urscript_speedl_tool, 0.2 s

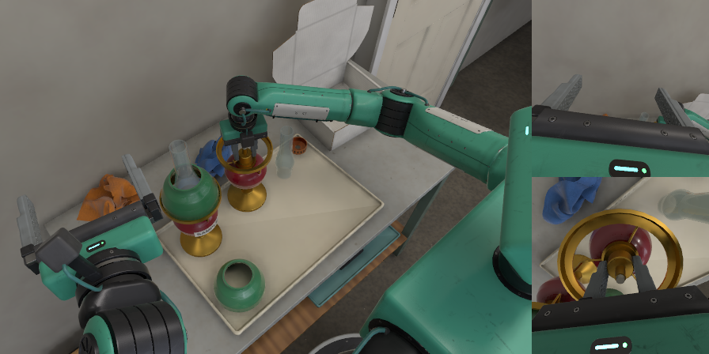R -51 888 708, 0 100 0, 96 0 29, 37. L -214 411 277, -48 7 88, 88 -2 48, 110. Base. Camera 1101, 0 82 58, 100 -1 0

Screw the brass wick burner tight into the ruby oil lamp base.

speedl(in_tool([0.000, 0.000, 0.000, 0.00, 0.00, 1.62]), a=5) # right
rq_move(181) # right
speedl(in_tool([0.000, 0.000, 0.000, 0.00, 0.00, 0.00]), a=5) # left
rq_move(0) # left
set_base([0.000, 0.000, 0.00])
